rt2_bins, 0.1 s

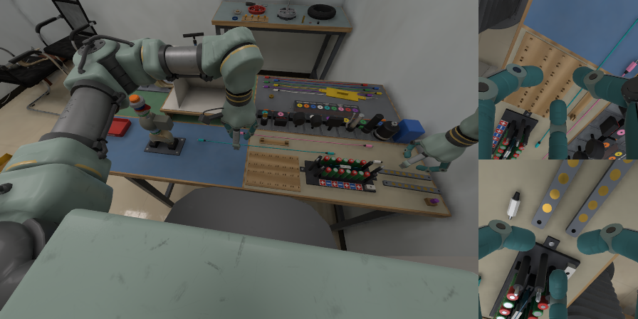R 467 -568 104, 1 0 -100, -100 3 -1, 40, tips 0 -31 134, 23 13 132, -23 14 132. L 404 55 221, 0 0 -100, 50 87 0, 33, tips 0 24 146, 21 -12 146, -22 -13 147. Base. Camera 93 7 617, 51 8 -86, 14 -99 0

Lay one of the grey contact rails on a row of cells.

0 128 122 123 128 128 127 183 128 128 128 131 130 130 125 130 130 128 128 128 128 128 128 195 128 128 128 128 128 128 128 128 128 128 128 128
